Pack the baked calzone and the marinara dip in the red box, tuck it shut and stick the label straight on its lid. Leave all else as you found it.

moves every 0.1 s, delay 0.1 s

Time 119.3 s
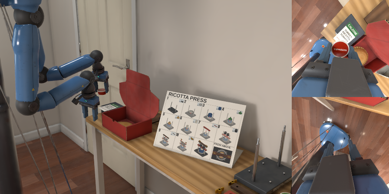C520 R428671640498599517589509456050e375624571 L432661716506597524597500476056e354625684

B508487521
B506491515
B504494509
hold
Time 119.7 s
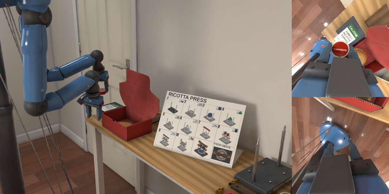C520 R432671640497599517592509461050e384624568 L432661717504597524598500481056e356625680

hold
hold
L504501498500502500500
L510504495500505500500
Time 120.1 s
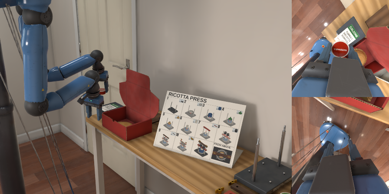C520 R432671641497599517592509461050e385624568 L432661717504597524598500480056e356625680

L517507491500510500500
L524510488500513500500
L527511486500515499500
L527512485499516499500
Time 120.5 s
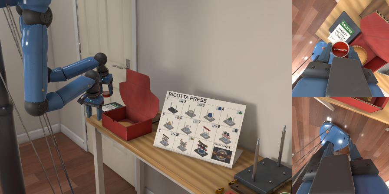C520 R432671641497599517592509461050e385624568 L441665713508597523594501466056e360624680

L528512485499516499500
L528512485500515500500
L529512486500516500500
L531511487500516499500
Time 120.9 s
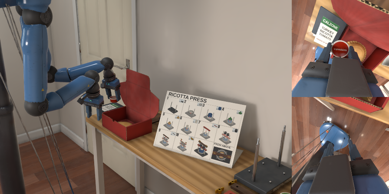C520 R432671641497599517592509461050e385624568 L453671707513597520583501444056e367623681

L532511489500515499500
L531510492500514500500
L524507495499510500500
L516504497499506500500
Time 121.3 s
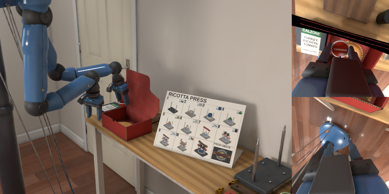C520 R432671641497599517592509461050e385624568 L468676702517597516567500426056e379620682

L508502499500503499500
hold
L499499500
hold
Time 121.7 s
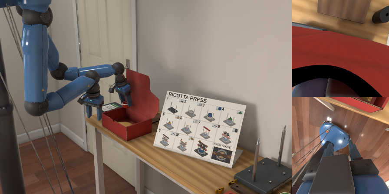C520 R432671641497599517592509461050e385624568 L470677702519597516565500424056e380620682

hold
hold
L500505501
L500512501
L500520501
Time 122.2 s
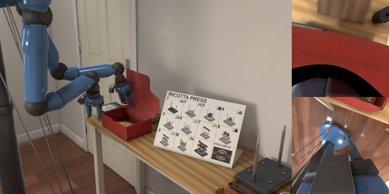C520 R432671641497599517592509461050e385624568 L470677702518597516565500424056e380620682

L501527501
L501532502
L501532502
L501529502
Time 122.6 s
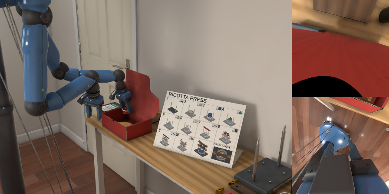C520 R432671641497599517592509461050e385624568 L471689703518597516565500424056e382619682

L501526503
L500521502
L500514501
L500508501
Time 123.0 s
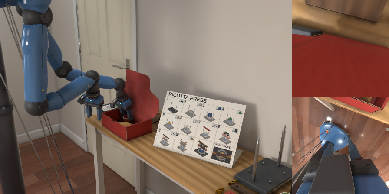C520 R432671641497599517592509461050e385624568 L471701704518597516565500424056e386617683

L500505501500500500510
L500502500500500500507
hold
hold
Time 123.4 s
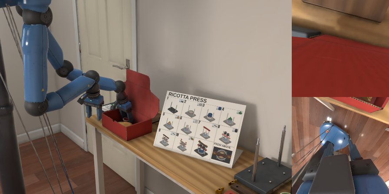C520 R432671641497599517592509461050e385624568 L471704704518597516565500424056e387617684

hold
hold
hold
hold
R507497502500498500500 L499495500
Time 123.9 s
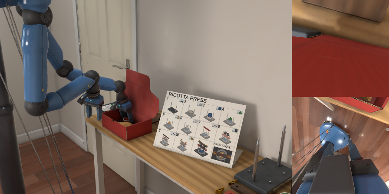C520 R432671641497599517592509461050e385624568 L471704704519597516565500424063e387617684

R516493504501495499500 L499488499
R527488507502491498500 L499478498
R537484510502487497500 L498470497500500500489
R543481512502485497500 L496462496500501500500
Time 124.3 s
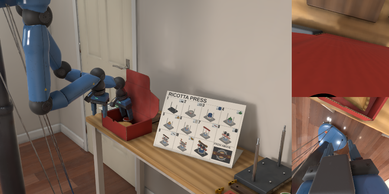C520 R441668643497598519595508471050e388625573 L471696704519597516565500424063e384618683

R545480512503485497500 L493459497500502500487
R546480512503485497500 L490465500500506498500
R546480511502485497500 L486473505499510496500
R546479511502485497500 L482482511499513495500
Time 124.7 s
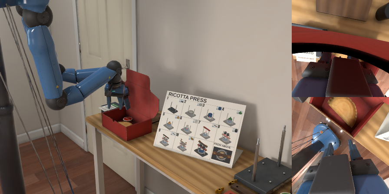C520 R461659649496597522600505495050e402624586 L467680703522596514560498420050e377621682

R545479512503484496500 L481489515499515494500
R545480512503484497500 L480492516499517494500
R546480511502485497500 L481492517499517493500
R545480511502484497500 L483492517499517493500
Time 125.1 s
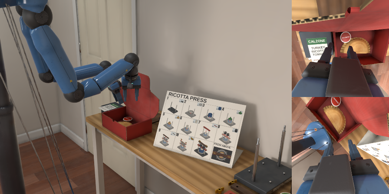C520 R482650654495597525598500519050e419620597 L458675709533594506539492408050e364624682

R544482511502483498500 L483491517499517494500
R542486511501483499500 L484491517499517493500
R539490512501484500500 L485492517499517493500
R533498512500484500500 L488491518499517493500
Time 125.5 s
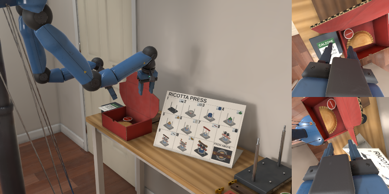C520 R501643660490596525590498544050e438609605 L451671717544590494513488402050e356625681

R528505511500485501500 L490491518499516493500
R519507509500489501500 L493491518500516493500
R511506506499493500500 L496491517500517493500
R504504502 L498491515499517493500
